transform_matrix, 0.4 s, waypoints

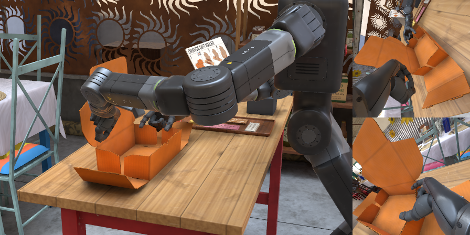R 466 -33 75, 5 93 -37, 100 -5 1, 51, tips 19 2 125, 18 93 126, 6 44 67, -10 41 60, -21 40 54. L 497 293 136, 37 -6 -93, -5 100 -8, 0, tips 17 -41 106, 19 -50 107, 7 -45 63, -10 -43 56, -22 -42 50. Base. Camera -70 1402 574, 29 -91 -29, -95 -31 0
right matrix: 0.008 0.999 0.048 0.466 0.369 -0.047 0.928 -0.033 0.930 0.011 -0.369 0.075; gripper: 0.051; thumb: 0.019 0.002 0.125; index: 0.018 0.093 0.126; middle: 0.006 0.044 0.067; ring: -0.010 0.041 0.060; little: -0.021 0.040 0.054
left matrix: -0.927 -0.045 0.371 0.497 -0.072 0.996 -0.058 0.293 -0.367 -0.081 -0.927 0.136; gripper: 0.000; thumb: 0.017 -0.041 0.106; index: 0.019 -0.050 0.107; middle: 0.007 -0.045 0.063; ring: -0.010 -0.043 0.056; little: -0.022 -0.042 0.050
base: 0.000 0.000 0.000

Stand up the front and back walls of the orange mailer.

right matrix: 0.015 0.999 0.042 0.463 0.371 -0.044 0.928 -0.032 0.929 0.002 -0.371 0.069; gripper: 0.057; thumb: 0.015 -0.002 0.125; index: 0.015 0.096 0.126; middle: 0.006 0.044 0.072; ring: -0.010 0.041 0.064; little: -0.021 0.039 0.058
left matrix: -0.937 -0.036 0.348 0.496 -0.064 0.996 -0.069 0.296 -0.344 -0.087 -0.935 0.138; thumb: 0.020 -0.058 0.094; index: 0.023 -0.034 0.095; ring: -0.010 -0.044 0.056; little: -0.021 -0.042 0.050
